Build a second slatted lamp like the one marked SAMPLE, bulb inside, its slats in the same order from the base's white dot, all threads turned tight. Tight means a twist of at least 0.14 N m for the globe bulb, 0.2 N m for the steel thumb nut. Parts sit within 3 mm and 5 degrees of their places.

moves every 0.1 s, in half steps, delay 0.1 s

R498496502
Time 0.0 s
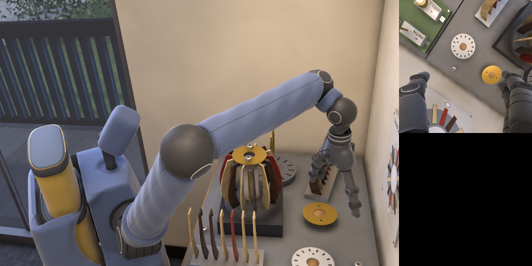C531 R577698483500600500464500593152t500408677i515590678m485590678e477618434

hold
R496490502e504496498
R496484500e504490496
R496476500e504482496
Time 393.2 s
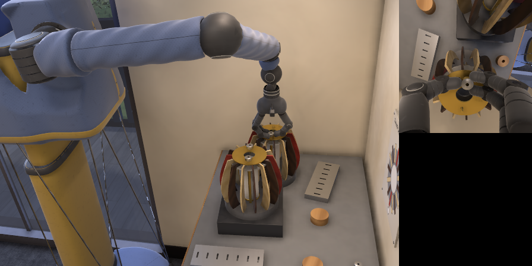C531 R548714594500600500404500527013t500481658i515517660m485518660e500579508

R497498499499600498500
R497500499500600500500e499536490
R497500499500598500500m500493497
R497498499500598500500
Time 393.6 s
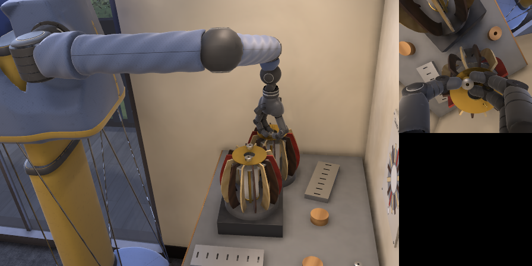C531 R547714593500600500449500586013t500482658i515517660m485518660e500588504

R497498499500598500500
R496500499500600500500e501536496
R496500501500600500500
R496500501500598500500
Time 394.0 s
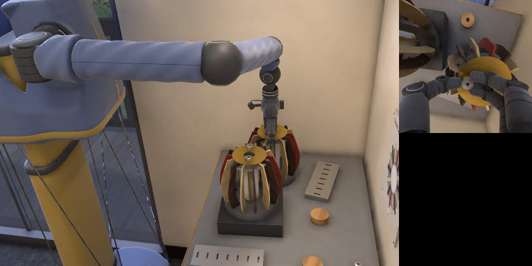C531 R547714593500600500520500598013t500482658i515517660m485518660e499595502

R496498501500598500500
R496500501500600500500e497532497
R496500501500598500500
R496500501500598500500
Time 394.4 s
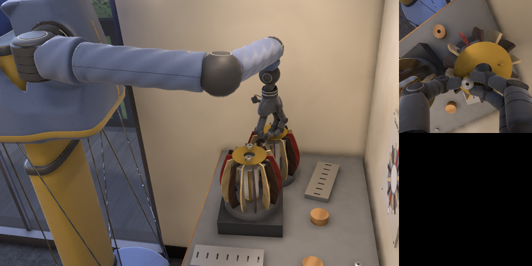C531 R546714594500600500581500559013t500482658i515517660m485517660e499603501

R498500501500570500500
R498500501500530500500
hold
hold
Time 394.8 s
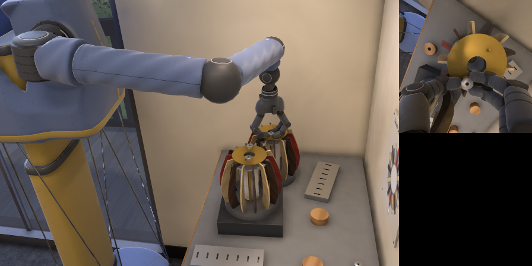C531 R546714594500600500598500522013t500481658i515517660m485517660e498607500

R499498503500500500500
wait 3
R499498503500500500500
hold
hold
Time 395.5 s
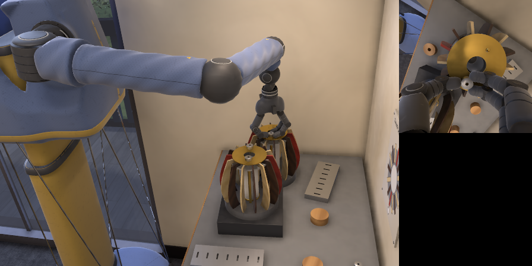C531 R546714594500600500598500521013t500481658i515516660m485517660e498607501

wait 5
Rm500495497
R498498501500492500500t500502499i500498499m500498498e500494500
R497498499500478500500t500499500i500501500m500500501e503474501
R497496497498460501500t500498500i500502500m500502500
R497494499498442501500t500497500i500502500m500503500
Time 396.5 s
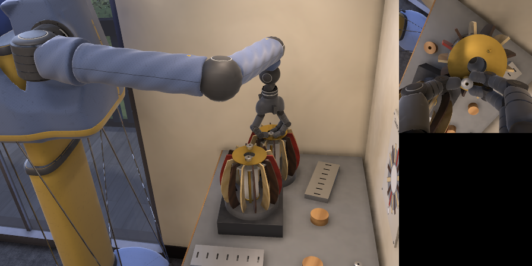C531 R546714594500600500596500528014t500480658i515517660m485517660e498604501

R497492499500422500500t500496500i500503500m500504500
R500490500500408500500m500504500
R500492500500404500500i500501499e505470507
R501494502500404500500i500501499
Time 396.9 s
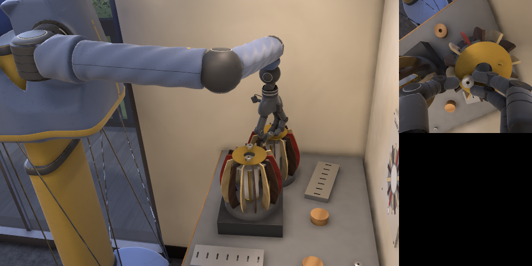C531 R546713593500600500567500574022t500476658i515522661m485521660e499599501

R501496502500402500500
R503496501500402500500e503466509
R501500504500402500500
R501496504500404500500i500499500
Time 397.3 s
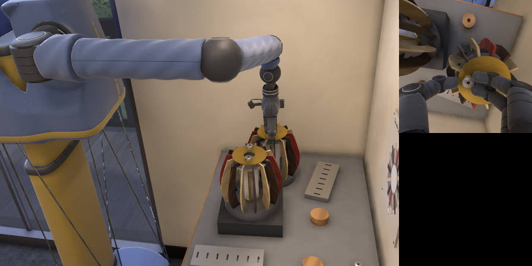C531 R547713593500600500500500600024t500476658i515523660m485522660e499592503

R499498504500402500500i500499500e503468514
R501496504500402500500i500500501
R501496504500400500500i500501500m500501500
R499496504500398500500
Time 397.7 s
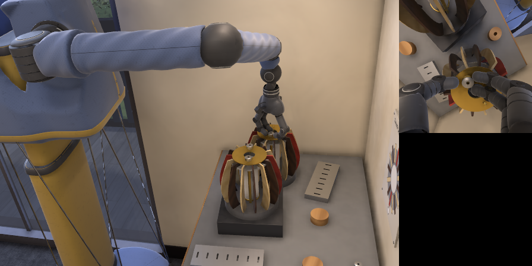C531 R547713593500600500433500574024t500476658i515522660m485522660e500584506

R498496507500398500500e503462527
R500498506500398500500
R498496505500398500500
R498496505500398500500e501464527
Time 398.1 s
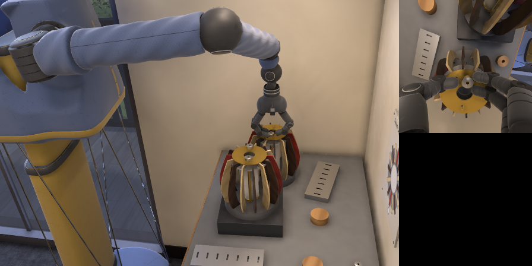C531 R548712594500600500400500507025t500476658i515523660m485523660e500575510

R496498506500398500500
R498498505500398500500
R495498504500398500500e499460532
R496496506500396500500
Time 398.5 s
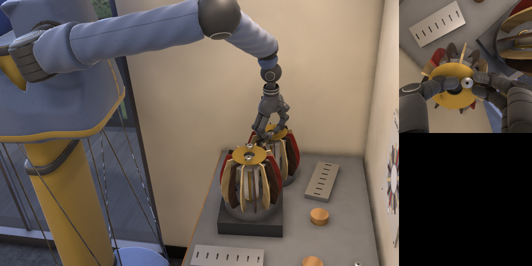C531 R547713595500600500423500436025t500476658i515523660m485523660e500567516

R495496504500396500500
R495496504500394500500
R496496501500394500500e493456541
R494498502500394500500
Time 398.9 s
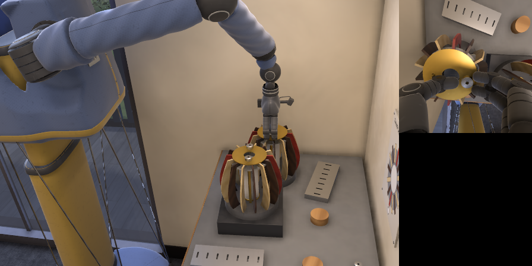C531 R547712595500600500491500400025t500476658i515523660m485523660e499557523

R494500502500394500500
R496502501500394500500
R496504499500394500500
R496504499500414500500
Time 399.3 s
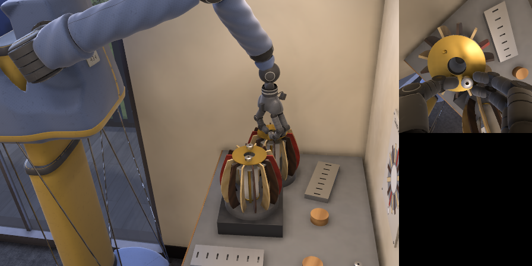C531 R546713595500600500565500424025t500476658i515523660m485523660e497548533

R497502499500454500500
R498498501
hold
hold
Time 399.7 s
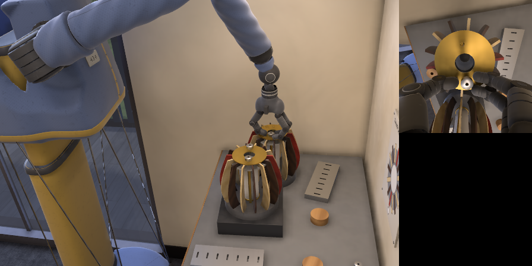C531 R546714594500600500590500455025t500476658i515523660m485523660e496544538

R499498503500502500500t500505500i500495500m500495500
R499498503500504500500e505514490
R499498503500510500500m500495500e505518485
R498498501500516500500t500503500i500495500m500495500e506518487
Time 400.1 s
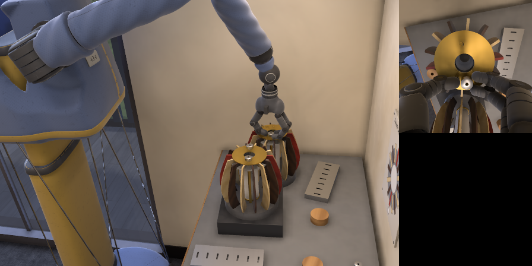C531 R546714594500600500589500454019t500479658i515520660m485520660e497545537

R499498503500534500500t500499500i500499500m500499500
R498498505500554500500t500501498i500499499m500499499
R499498503500578500500t500503497i500498498m500497498
R499498503500598500500t500505497i500497498m500496497
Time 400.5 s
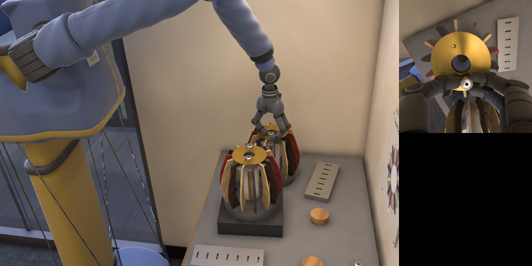C531 R546714595500600500574500433016t500479658i515518660m485518660e498548532

R499498503499608498500t500505498i500496499m500495498
R501498504497610499500
R501498502500606500500i500496499e508550469
R501498502500606500500
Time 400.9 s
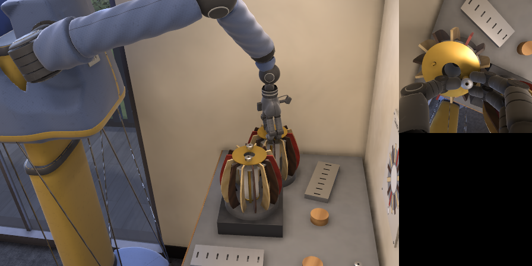C531 R547714595500600500507500400014t500481657i515517659m485517659e499558523

R500498500500604500500t500505498
R500498500500604500500
R500498500500602500500e503548473
R500498500500602500500
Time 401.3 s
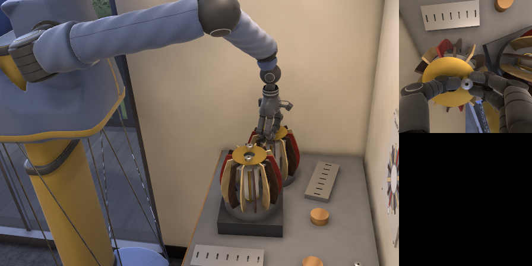C531 R547714595500600500434500424014t500481658i515516659m485517659e500568515

R498498501499604498500
R497498499499604498500e501546478
R497498499500602500500
R497498499500600500500
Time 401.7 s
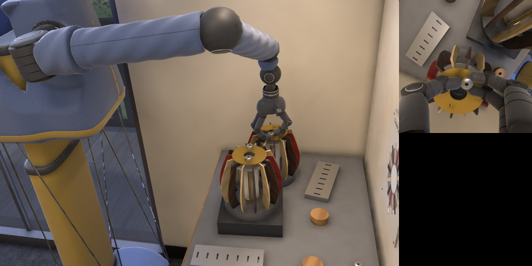C531 R547714594501600500400501492013t500481658i515516659m485517660e500577509

R497498499500598500500e500540487
R497498499500600500500
R496498499500600500500
R496498499500598500500
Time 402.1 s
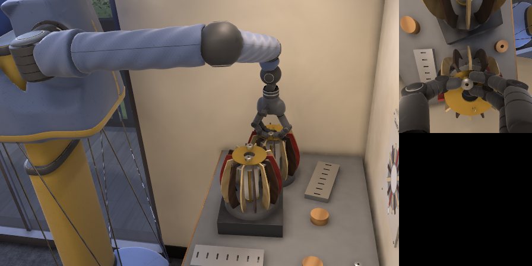C531 R547714594500600500422500562013t500481658i515516659m485517660e500585505

R496498499500598500500
R496498501500598500500e501532496
R496498501500600500500
R494498502499600498500
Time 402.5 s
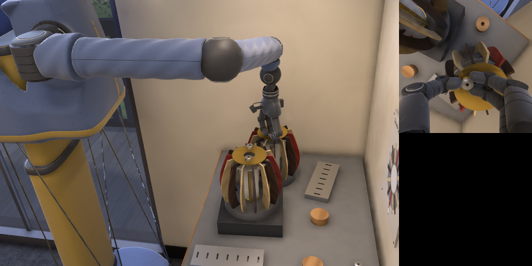C531 R547714593500600500484500599013t500482658i515517660m485518660e499594502

R494498502500598500500
R496498501500598500500e500530500
R497498503500600500500
R497498503500600500500
